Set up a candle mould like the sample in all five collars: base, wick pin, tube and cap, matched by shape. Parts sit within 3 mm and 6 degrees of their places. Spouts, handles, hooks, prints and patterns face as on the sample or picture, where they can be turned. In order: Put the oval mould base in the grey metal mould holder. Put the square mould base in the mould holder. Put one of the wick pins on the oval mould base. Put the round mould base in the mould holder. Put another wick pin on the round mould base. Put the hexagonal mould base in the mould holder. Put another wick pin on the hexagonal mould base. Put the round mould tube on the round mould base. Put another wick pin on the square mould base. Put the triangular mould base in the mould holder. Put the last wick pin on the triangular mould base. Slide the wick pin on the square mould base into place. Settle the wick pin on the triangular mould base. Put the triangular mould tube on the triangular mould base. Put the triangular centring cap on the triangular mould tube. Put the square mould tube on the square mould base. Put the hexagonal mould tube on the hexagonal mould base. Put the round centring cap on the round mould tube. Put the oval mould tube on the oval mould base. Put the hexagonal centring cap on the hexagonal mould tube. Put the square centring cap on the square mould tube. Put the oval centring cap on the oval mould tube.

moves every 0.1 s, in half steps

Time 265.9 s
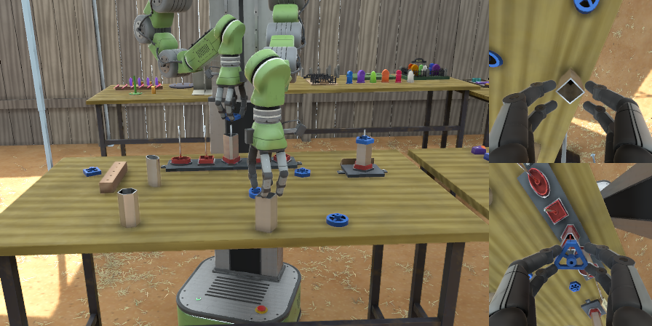C517 R493572612500600500546500589033t517480646i518529648m482531647r482471647e444537665 L514588496499600500530501405041t518528647i518471646m482471647r482529647e527530572

Lt500498500i500501500m500502500r500498500
L499500503t500494498i500509498m500510498r500490498
Lt500499500i500502500m500501500r500498500
Lt500495499i500505499m500505499r500495499
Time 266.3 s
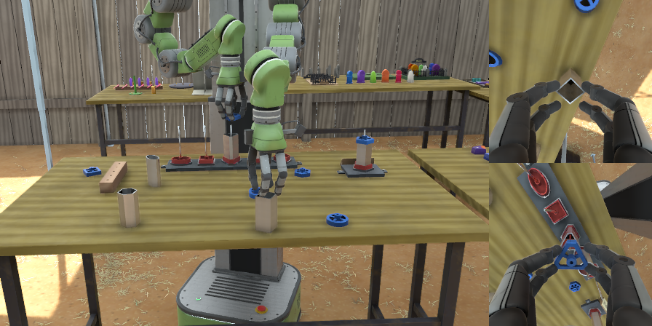C517 R493572612500600500546500589033t517480646i518529648m482531647r482471647e444537665 L514588496499600500530501405031t518523646i518476646m482477646r482523646e527530572

Lt500502501i500498501m500497501r500503501
hold
hold
Lt500501500
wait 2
R498502501500498500500 L499500503500502500500
R499506498 L500502504
R497510499500496500500 L500508504
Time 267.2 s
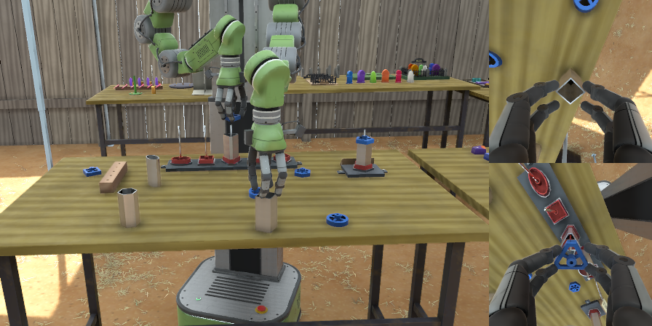C517 R492572612500600500546500589033t517480646i518529648m482531647r482471647e444538665 L514589496499600500529501404035t518526647i518475646m482475647r482525647e527530572

R496514500500496500500 L499514503499500498500
R494518501500496500500e496508505 L499522503
R496520502e496506505 L499524503
R497520504e496508505 L499526503e499506498
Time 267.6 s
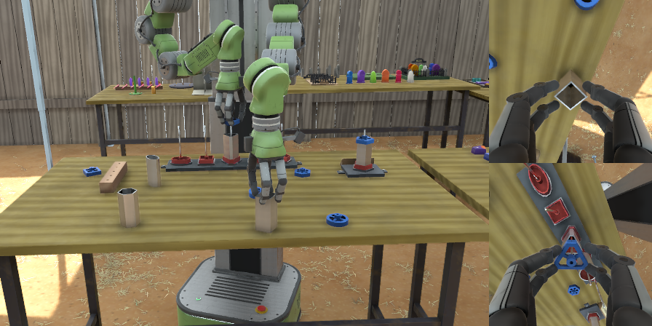C517 R492576612500600500543500590033t517480646i518529648m482531647r482471647e443539666 L514593496500600500529500404035t518526647i518475646m482475647r482525647e527532572

R499518503e497510504 L499526503e499498498
R499520503e498504501 L499528503498500501500e500504500
R499522503e496512505 L499528503e501504502
R498524505 L501526502
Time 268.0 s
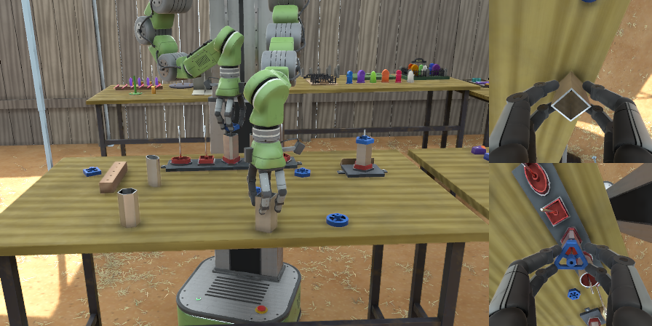C517 R492581612499600500543500590033t517480646i518529648m482531647r482471647e443541666 L514599496500600500529500404035t518526647i518475646m482475647r482525647e527532573

R498520505499500498500 L501520502
R497518504 L499520503
R498514501 L499516503
R499512503 L499510503
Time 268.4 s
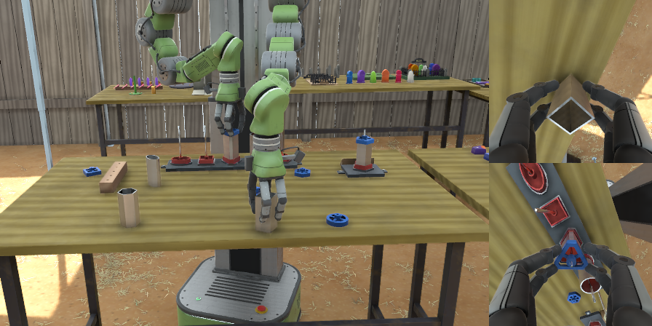C517 R491584612500600500544500590033t517480646i518529648m482531647r482471647e442544667 L514604496500600500529500404035t518526647i518475646m482475647r482525647e527533572

R499512503 L499506503
R499512503
R499510503
hold
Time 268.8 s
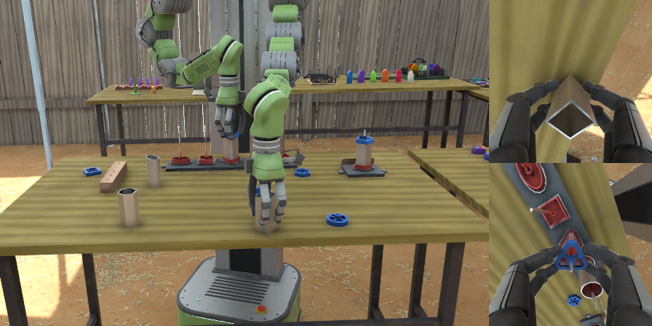C517 R491587612500600500544500590033t517480646i518529648m482531647r482471647e442545667 L514605496500600500529500404035t518526647i518475646m482475647r482525647e527533572

R499498503
hold
hold
hold
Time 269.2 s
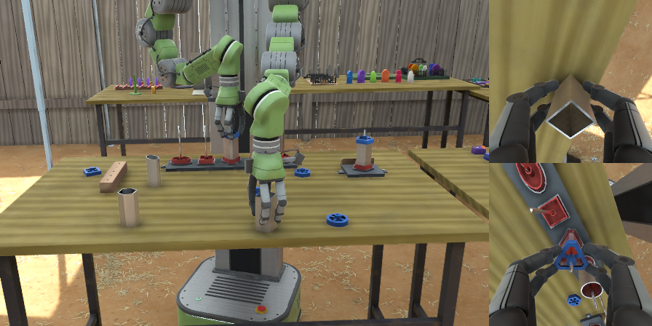C517 R491587612500600500544500590033t517480646i518529648m482531647r482471647e442545667 L514605496500600500529500404035t518526647i518475646m482475647r482525647e527533572

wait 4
R499500503
hold
hold
R499498503t501500501m500499500r500501500 L499500503t500495500i500505500m500505500r500495500
Rt500501500m500500501r500501500
R499498503t500499500i500501500m500501500r500499500 Lt500495500m500505500r500495500
Rt499498500i500502500m500502500r500498500 Lt500495500i500505500m500505500r500495500
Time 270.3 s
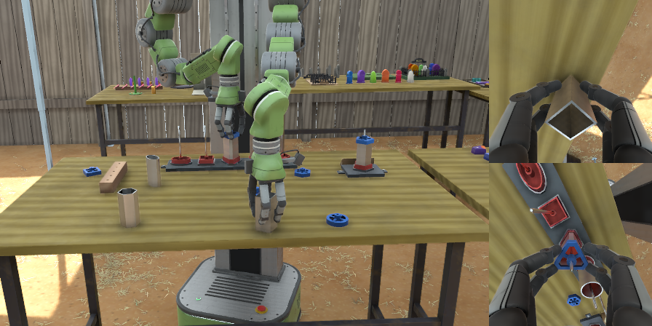C517 R491586612500600500543500590033t517479646i518529648m482532648r482471647e442545667 L514605496500600500529500404026t518521647i518479646m482479647r482521647e527533572

Rt500497500i500503500r500497500 Lt500495500i500505500m500505500r500495500
R499498503t500497500i500504500m500503500r500496500 Lt500495500i500505500m500505500r500495500
R499490503t501488500i500507499m500508499r500491500 Lt500500499i500501500m500501500r500495500
R496478502t501484500i500510499m500511499r500488500 Lt500492497i500512496m500512496r500488496
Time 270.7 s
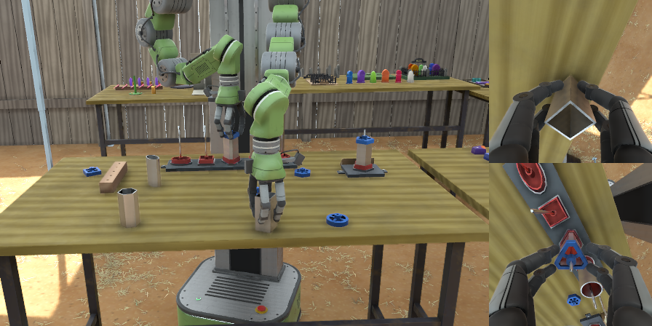C517 R491586612500600500543500590043t517474646i518533648m482535647r482466647e442545667 L514605496500600500529500404020t518518647i518482647m482482647r482518647e527533572

R486460496i500507499m500508499r500492500 L499492503t500484493i500523489m500524489r500477489
R471444488500502500500m500502500r500497500 L500482504t500480492i500528486m500529486r500473486
R447436478500506500500m500498500r500501500 L497470511t500485494i500522490m500522490r500479490
R427442471500508500500 L493462520
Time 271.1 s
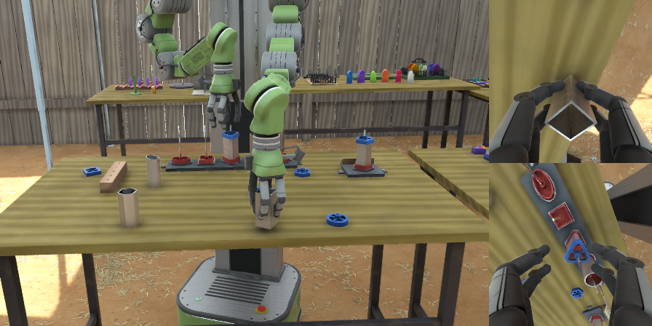C517 R486576610501600500545500589063t518461646i518540647m482542647r482459647e441538668 L514602497500600500529500404015t519515646i518484646m482485646r482515646e527533573

R409460463499508503500 L483456536500502500500t499485493i500523489m500522489r500478489
R400480458499510503500e505490504 L474456553t499483492i500526487m500525487r500475487
R394492455499510503500e509498495 L466460568502504499500t499481491i500529485m500528485r500472485e490530553
R393496453498510501500e509502488 L463464575t499480490i500530484m500529484r500471484e490532558
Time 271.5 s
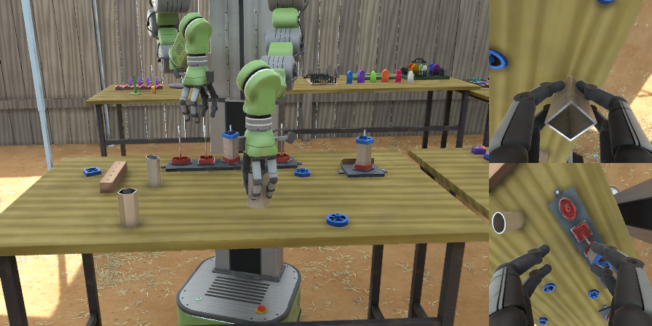C517 R466570601501600500551500586063t518461646i518540647m482540647r482460647e442534669 L509594506500600499528499404014t519515646i518484646m482485646r482515646e526538582

R393502453499510503500e509504479 L461470580502504499500e490530558
R393504453499510503500e506508469 L461472580m500529485e492520557
R393510453499510503500 L461474583503504501500
R393510453498512501500 L461474583503504501500
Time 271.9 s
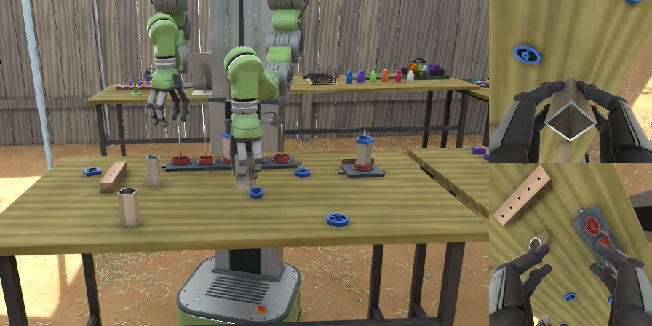C517 R447570593501600500556499583063t518461646i518540647m482540647r482460647e443535664 L503588520500600499526499404014t519514645i518484646m482485646r482515646e524543595

R394512455499512503500 L461474583503504501500
R393512453499510503500 L462474584
R393512453499510503500 L461474583502504499500
R395512452498510501500 L461476583502504499500
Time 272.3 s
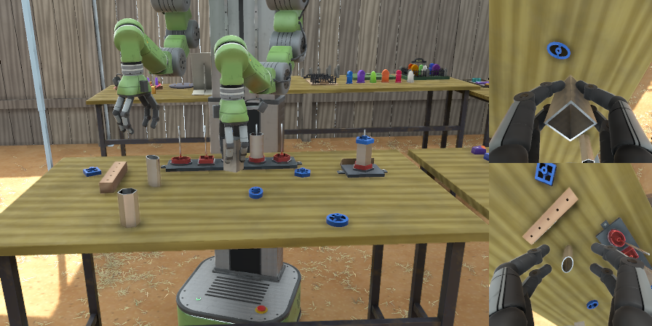C517 R423573582501600501563499578063t518461646i518540647m482540647r482460647e440535653 L494582539500600499523499403014t519514645i518484646m482485646r482515646e524543607

R395512452496510502500 L461476583503504501500
R394512451497510504500 L462476584503504501500
R393512453499510503500 L462474584
R393512453499510503500 L461474583503504501500
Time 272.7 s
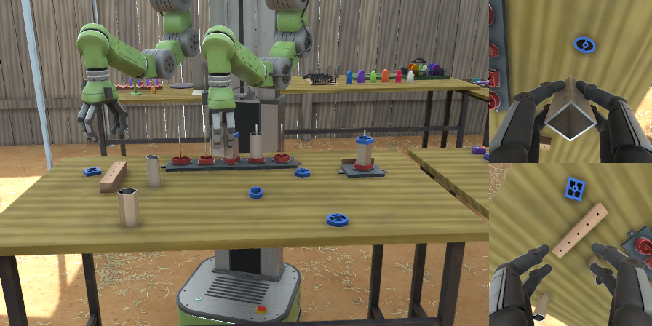C517 R403576574501600501568499574063t518461646i518540647m482540647r482460647e431535639 L487578554500600499521499402014t519514645i518484646m482485646r482515646e525540618

R395512452496510502500 L461474583503504501500
R394512451496512502500 L461476583
R396514451496512502500 L462482582502502499500
R400516454497510504500 L465488578503504501500e512474530
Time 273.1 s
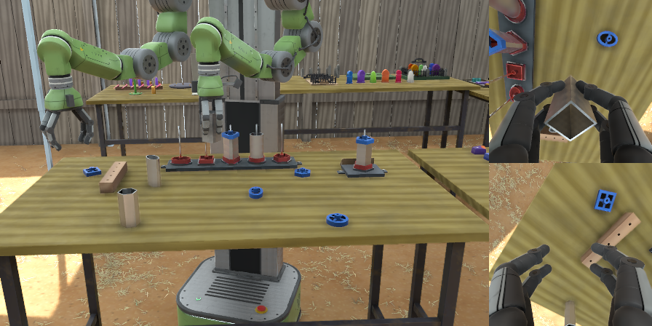C517 R379579563501600501574499568063t518461646i518540647m482540647r482460647e418533627 L478572572500600499519499402014t519514645i518484646m482485646r482515646e528536626

R412522459497508504500 L470498566503504501500
R427524467499508503500 L477506554
R451526477 L486510537
R471520484496504502500 L494510522
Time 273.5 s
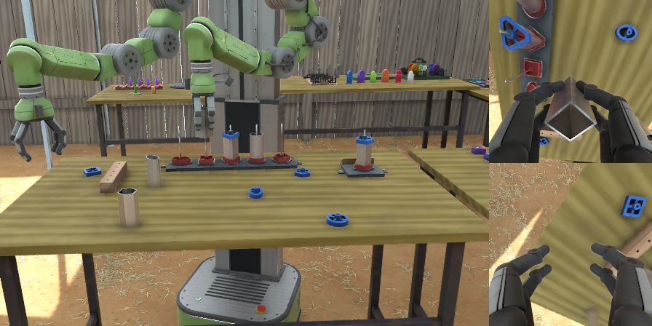C517 R363584556501600501577499564063t518461646i518540647m482540647r482460647e408529618 L473573583500600499517499401014t519514645i518484646m482485646r482515646e530534630

R489514492 L499508512
R498506496 L501504506
hold
R503498501
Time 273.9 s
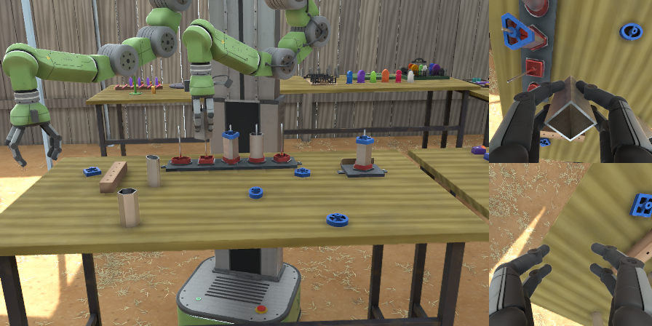C517 R361587555500600500578500563063t518461646i518540647m482540647r482460647e407529617 L472574584500600500517500401014t519514645i518484646m482485646r482515646e530535630

hold
hold
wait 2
R505496502 L505500502
hold
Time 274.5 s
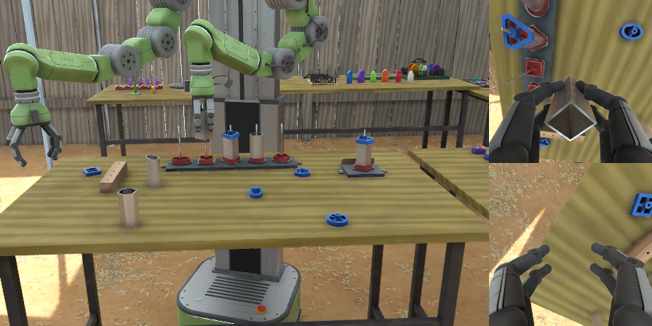C517 R361587555500600500578500563063t518461646i518540647m482540647r482460647e407529617 L472574584500600500517500401014t519514645i518484646m482485646r482515646e530535630

Li501530485m501529485r501471485
Li501530485m501529485r501471485
Li501530485m501529485r501471485
Li501530484m501529485r501471484
Li501530484m501529485r501471484 B499498506
Li501530484m501529485r501471484 B498494518
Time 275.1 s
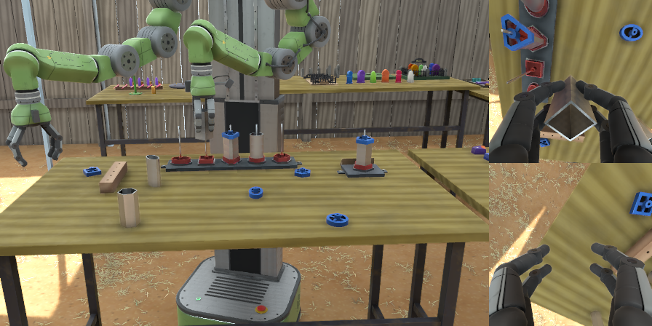C517 R363587554500600500577500564063t518461646i518540647m482540647r482460647e407529617 L473575584500600500518500402014t519514645i518484646m482485646r482515646e530535631

Li501530485m501529485r501471485 B497489532
Li501530485m502529485r501471485 B496485544
Li502530484m502529485r502471484 B495481555
Li502530484m502529485r502471484 B494478564
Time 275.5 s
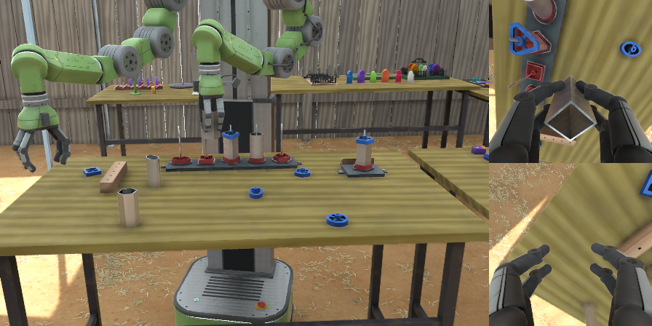C517 R374586540500600500568500573063t518461646i518540647m482540647r482460647e409529610 L479575586500600500531500405014t519514645i518484646m482485646r482515646e530535638

Li502530484m502529485r502471484 B494476571
Li502530484m502529485r502471484 B494474577
Li502530484m502529485r502471484 B494473580
Lt498481491i502530484m502529485r502471484 B494472581
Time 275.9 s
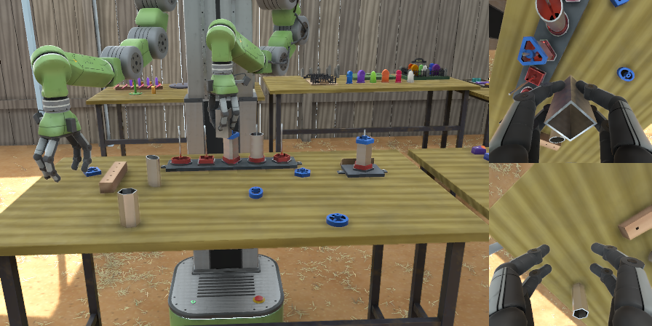C517 R395586522500600500550500587063t518461646i518540647m482540647r482460647e415529598 L488575589500600500551500414014t519514645i518484646m482485646r482515646e526535651

Li502530484m502529485r502471484 B494473579
Li502530484m502529485r502471484 B494475575
Li502530485m502529485r502471485 B494477568
Li502530484m502529485r502471484 B494480561
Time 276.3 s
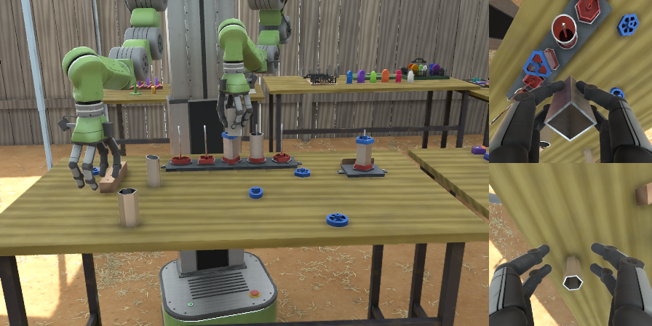C517 R419587509500600500531500595063t518461646i518540647m482540647r482460647e422529588 L496575594500600500568500426014t519515646i518484646m482485646r482515646e520535663

Li502530484m502529485r502471484 B495483550
Li502530484m502529485r502471484 B497487539
Li502530484m502529485r502471484 B498491525
Li502530484m502529485r502471484 B499496513
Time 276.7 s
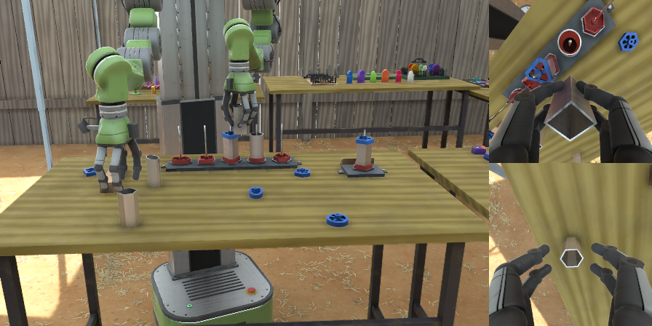C517 R431587505500600500521500598063t518461646i518540647m482540647r482460647e428529583 L499575597500600500575500434014t519515646i518484646m482485646r482515646e516535669

Li502530484m502529485r502471484
Li502530484m502529485r502471484
Li502530484m502529485r502471484
Li502530484m502529485r502471484
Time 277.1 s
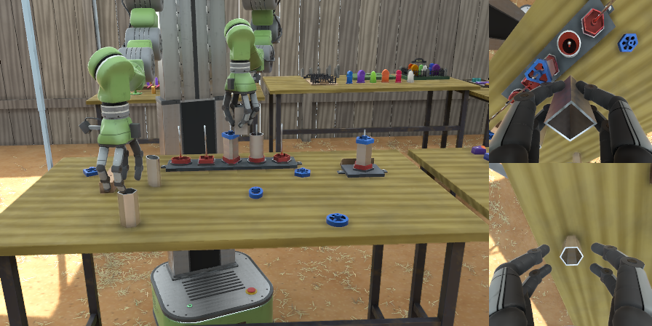C517 R432586505500600500521500598063t518461646i518540647m482540647r482460647e428529582 L500575597500600500575500434014t519515646i518484646m482485646r482515646e516535670

Li502530484m502529485r502471484
Li502530484m502529485r502471484
Li502530484m502529485r502471484
Li502530484m502529485r502471484
Li502530484m502529485r502471484
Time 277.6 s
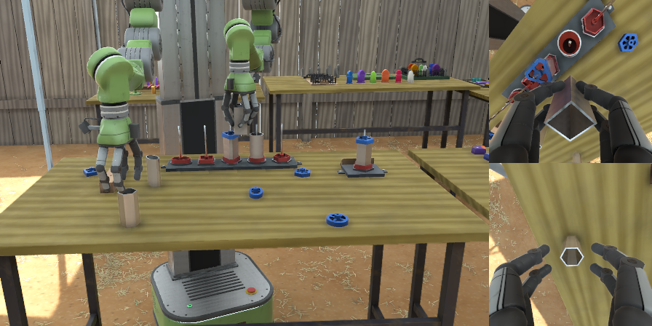C517 R431587505500600500521500598063t518461646i518540647m482540647r482460647e428529582 L499575597500600500575500434014t519515646i518484646m482485646r482515646e516535670

Li502530484m502529485r502471484
Rt500504501i500495500m500495500r500504500e500510496 L500496504i502530484m502529485r502471484
R502498504t500510501i500490500m500490500r500510500 L496488505i502530484m502529485r502471484
R504498503t500511500i500488499m500488500r500512500 L487476509i502530484m502529485r502471484
R508496502t500505499i500493499m500493499r500507499 L468464517500502500500i502530484m502529485r502471484e495484498
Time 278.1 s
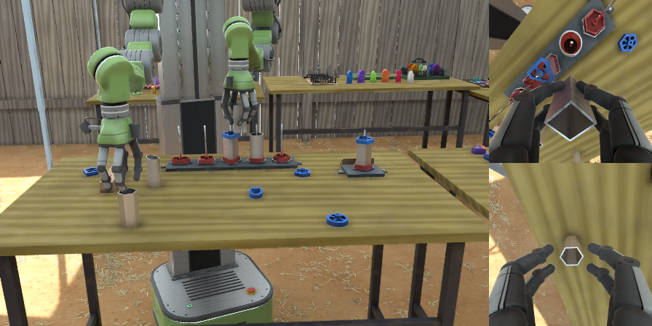C517 R432586505500600500521500598047t518469647i518532647m482532647r482467647e428531582 L498572598500600500575500434014t519515646i518484646m482485646r482515646e515534670

R511500503500498500500t500502500i500498500m500499500r500501500e504502498 L448462530i502530484m502529485r502471484e495488503
R511504503t500501500i500499500m500499500r500501500e504502498 L428470539500502500500i502530484m502529485r502471484e493494504
R506504503t500510498i500487497m500487497r500513497e504500498 L442484531i502530484m502529485r502471484e496496505
Rt500501500i500499500m500499500r500501500e502498499 L473496517501502502500i502530484m502529485r502471484e498500501
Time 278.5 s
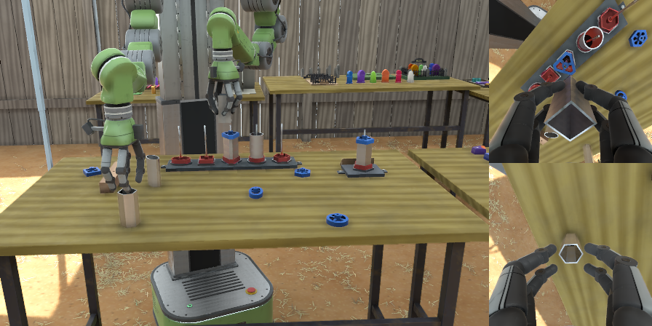C517 R433587505500600500520500598038t518473646i518527646m482528646r482472646e429531582 L486567604500600499574499433014t519515646i518484646m482485646r482515646e514532671

Rt500503499i500495499m500496499r500504499 L496500505i502530484m502529485r502471484
Rt500496501i500504501m500504501r500496501 Li502530484m502529485r502471484
Rm500502501r500498501 Li502530484m502529485r502471484
Ri500503501 Li502530484m502529485r502471484
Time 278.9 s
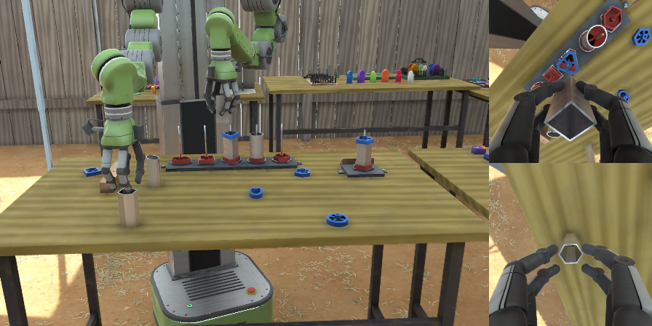C517 R433587505500600500520500598037t518473646i518526646m482526646r482473646e429531582 L486567604500600500574500432014t519515646i518484646m482485646r482515646e514532671

Li502530484m502529485r502471484
L497498506i502530484m502529485r502471484
L489498508i502530484m502529485r502471484
L473500517i502530484m502529485r502471484
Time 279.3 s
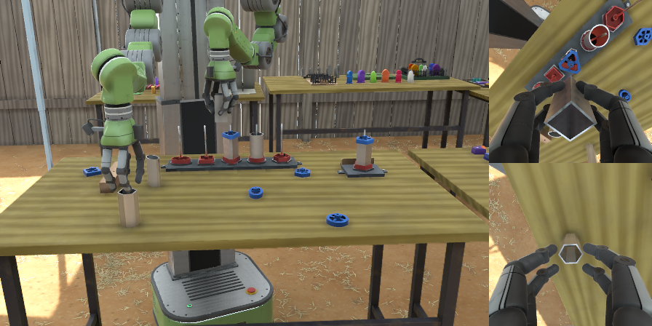C517 R433587505500600500520500598038t518473646i518527647m482527646r482473647e429531582 L484567605500600500574500432014t519515646i518484646m482485646r482515646e514532671

L457502526i502530484m502529485r502471484
L448510530500502500500i502530484m502529485r502471484
L445518530i502530484m502529485r502471484
L460534522i502530484m502529485r502471484
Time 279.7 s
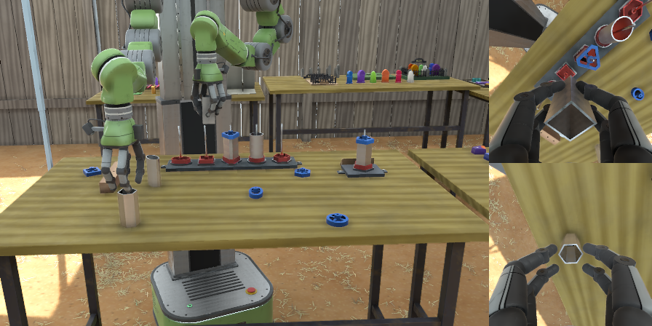C517 R433587505500600500520500598038t518473646i518527647m482527646r482473647e429531582 L475569610500600500573500432014t519515646i518484646m482485646r482515646e513533672

L476550515i502530484m502529485r502471484
L491560509i502530484m502529485r502471484
L498560505500502500500i502530484m502529485r502471484e504534507
L502550504i502530484m502529485r502471484e505520509
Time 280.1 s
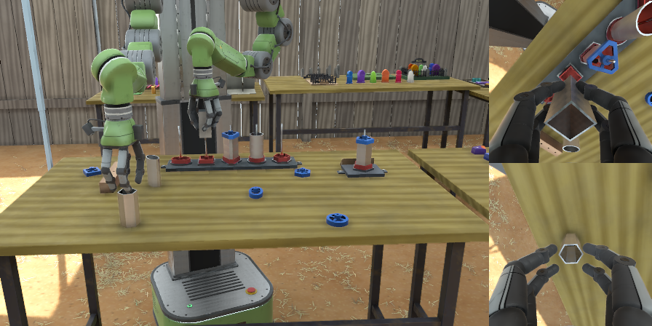C517 R433587505500600500520500598038t518473646i518527647m482527646r482473647e429531582 L472582612500600500573500431014t519515646i518484646m482485646r482515646e514541672

R502498504 L501536502i502530484m502529485r502471484e504510507
L499520503i502530484m502529485r502471484
Li502530484m502529485r502471484
L501500502i502530484m502529485r502471484
Li502530484m502529485r502471484
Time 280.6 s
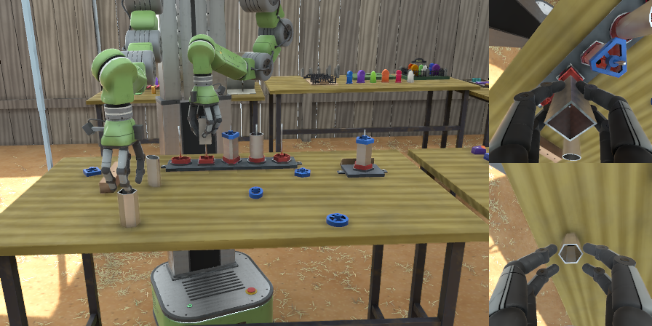C517 R433587505500600500520500598038t518473646i518527647m482527646r482473647e429531582 L471586612500600500572500431014t519515646i518484646m482485646r482515646e514542673

Li502530484m502529485r502471484
Li502530484m502529485r502471484
Li502530484m502529485r502471484
Li502530484m502529485r502471484
Li502530484m502529485r502471484
Li502530484m502529485r502471484
Li502530484m502529485r502471484
Li502530484m502529485r502471484
Li502530484m503529485r502471484
L500500504i502530484m503529485r502471484
R501500502 L500510504498500501500i502530484m503529485r502471484
R504504503 L502524504i503530484m503529485r503471484
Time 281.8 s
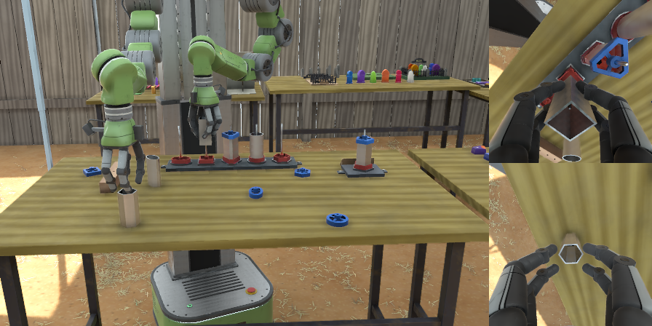C517 R433588505500600500520500598038t518473646i518527647m482527646r482473647e429531582 L471587612500600500572500431014t519515646i518484646m482485646r482515646e514543674

R504512503 L502538504i503530484m503529485r503471484
R502518504 L501544502i503530484m503529485r503471484
R501524502 L501542502i503530484m503529485r503471484
R501530502 L501530502i503530484m503529485r503471484
